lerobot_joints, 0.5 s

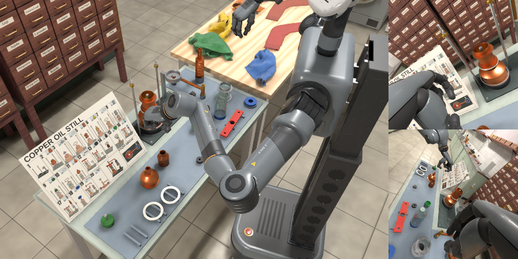R joints 51 145 -44 144 156 -43 -43, 365 -296 1120, 0 0 -100, 67 74 0, 9, tips 17 34 123, 25 60 124, 6 59 125, -13 40 67. L joints 30 72 -42 129 40 -64 59, 552 200 986, 4 -3 -100, -99 13 -5, 15, tips 17 -25 108, 26 -68 109, 6 -44 75, -13 -40 67. Torso joints 685. Base. Camera 141 992 1956, 22 -63 -74, -95 -32 0
{"right_j1.pos": 51.1, "right_j2.pos": 144.9, "right_j3.pos": -44.2, "right_j4.pos": 143.5, "right_j5.pos": 156.0, "right_j6.pos": -42.5, "right_j7.pos": -43.3, "right_grip.pos": 10, "right_thumb_x.pos": 17.2, "right_thumb_y.pos": 33.8, "right_thumb_z.pos": 123.3, "right_index_x.pos": 24.6, "right_index_y.pos": 59.6, "right_index_z.pos": 124.4, "right_middle_x.pos": 5.6, "right_middle_y.pos": 59.5, "right_middle_z.pos": 124.7, "right_ring_x.pos": -13.1, "right_ring_y.pos": 40.0, "right_ring_z.pos": 66.7, "left_j1.pos": 30.4, "left_j2.pos": 72.3, "left_j3.pos": -42.3, "left_j4.pos": 128.7, "left_j5.pos": 39.6, "left_j6.pos": -64.0, "left_j7.pos": 58.7, "left_grip.pos": 15, "left_thumb_x.pos": 17.2, "left_thumb_y.pos": -24.6, "left_thumb_z.pos": 108.1, "left_index_x.pos": 25.9, "left_index_y.pos": -67.7, "left_index_z.pos": 108.9, "left_middle_x.pos": 5.6, "left_middle_y.pos": -43.8, "left_middle_z.pos": 75.0, "left_ring_x.pos": -13.1, "left_ring_y.pos": -40.4, "left_ring_z.pos": 66.6, "t1.pos": 684.7, "forward.pos": 0.0, "left.pos": 0.0, "turn_left.pos": 0.0}

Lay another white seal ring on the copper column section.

{"right_j1.pos": 51.0, "right_j2.pos": 144.9, "right_j3.pos": -44.1, "right_j4.pos": 143.6, "right_j5.pos": 155.9, "right_j6.pos": -42.4, "right_j7.pos": -43.2, "right_grip.pos": 10, "right_thumb_x.pos": 17.2, "right_thumb_y.pos": 33.1, "right_thumb_z.pos": 123.3, "right_index_x.pos": 24.6, "right_index_y.pos": 60.4, "right_index_z.pos": 124.9, "right_middle_x.pos": 5.6, "right_middle_y.pos": 59.4, "right_middle_z.pos": 124.8, "right_ring_x.pos": -13.3, "right_ring_y.pos": 39.9, "right_ring_z.pos": 66.1, "left_j1.pos": 15.3, "left_j2.pos": 85.9, "left_j3.pos": -36.7, "left_j4.pos": 125.3, "left_j5.pos": 41.0, "left_j6.pos": -47.7, "left_j7.pos": 58.0, "left_grip.pos": 9, "left_thumb_x.pos": 18.2, "left_thumb_y.pos": -28.9, "left_thumb_z.pos": 106.6, "left_index_x.pos": 25.6, "left_index_y.pos": -60.6, "left_index_z.pos": 107.1, "left_middle_x.pos": 5.6, "left_middle_y.pos": -43.8, "left_middle_z.pos": 73.0, "left_ring_x.pos": -13.1, "left_ring_y.pos": -40.4, "left_ring_z.pos": 64.5, "t1.pos": 684.9, "forward.pos": 0.0, "left.pos": 0.0, "turn_left.pos": 0.0}
